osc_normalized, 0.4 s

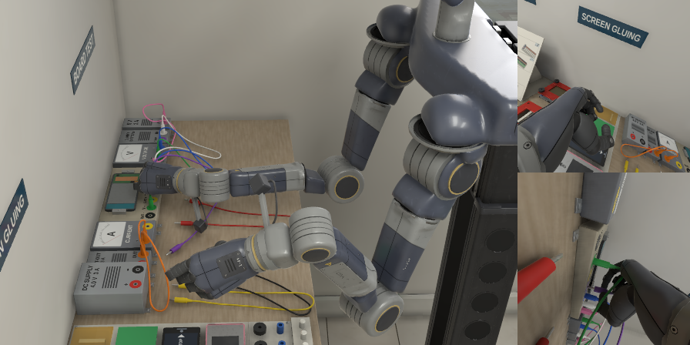R 639 -237 58, 24 -89 -39, 97 23 9, 0, tips 17 36 106, 21 56 108, 7 45 63, -10 43 56, -22 42 51. L 514 296 243, 50 -63 -59, -78 -62 0, 14, tips 17 -27 106, 17 -68 108, 6 -44 74, -10 -40 66, -21 -39 60. Base. Camera 430 1170 999, -3 -83 -55, -100 3 1

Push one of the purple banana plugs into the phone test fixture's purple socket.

[0.000, 0.005, -0.013, 0.000, 0.000, 0.000, 1.00, 0.002, 0.010, -0.006, 0.003, -0.006, -0.006, 0.000, 0.000, 0.000, 0.000, 0.000, 0.000, 0.000, 0.000, 0.000, 0.000, 0.000, 0.000, 0.000, 0.000, 0.000, 0.70, 0.000, 0.000, 0.000, 0.000, 0.000, 0.000, 0.000, 0.000, 0.000, 0.000, 0.000, 0.000, 0.000, 0.000, 0.000, 0.000, 0.000, 0.000]
